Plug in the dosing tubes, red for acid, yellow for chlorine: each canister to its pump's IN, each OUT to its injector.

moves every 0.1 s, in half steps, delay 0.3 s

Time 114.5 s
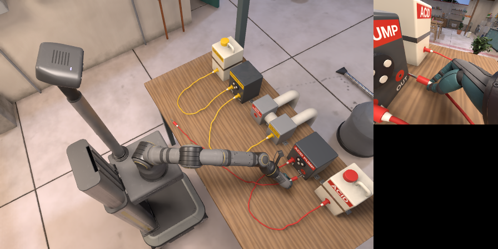C560 R591798340555581521537500407001t513527606i514544606m506538553e484728346

hold
R500500508
R499498516
R499498522
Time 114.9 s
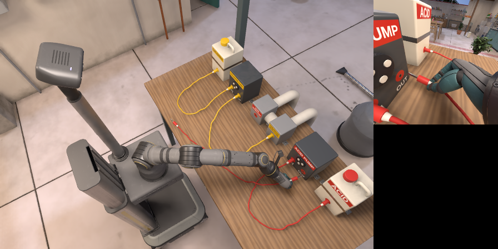C560 R591798340555581521537500407000t513528606i514544606m506537555e484728346

R499498522
R503498518
R507498512
R514500509
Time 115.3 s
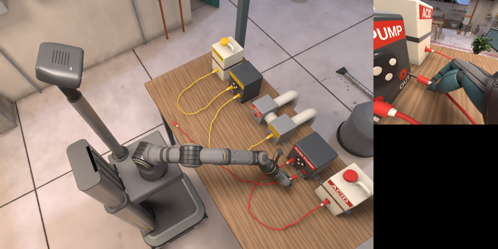C560 R591798343555581521537500407000t513528606i514544606m506537556e484727347

R516500507500498500500
R516498501500492502500
R516496495500484504500
R516496491500480504500
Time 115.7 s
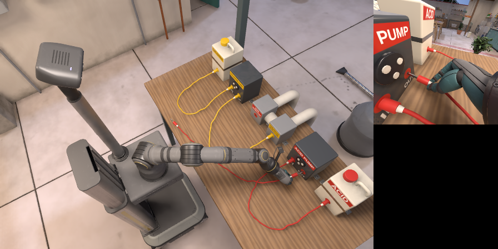C560 R592798345555581521537500407000t513528606i514544606m506537556e484728348

R516496493500482504500
R516498501
R516498505
R513500513
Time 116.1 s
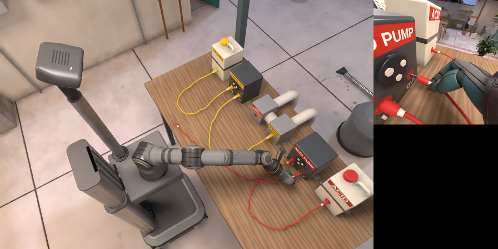C560 R595798344551582526544500410000t513528606i514544606m506537556e485730347

R513500517t501511497i501491497
R511502517t502512496i502489496
Rt502513496i502488496m500500499
R506502508500498500500t502514495i502487495m500500498
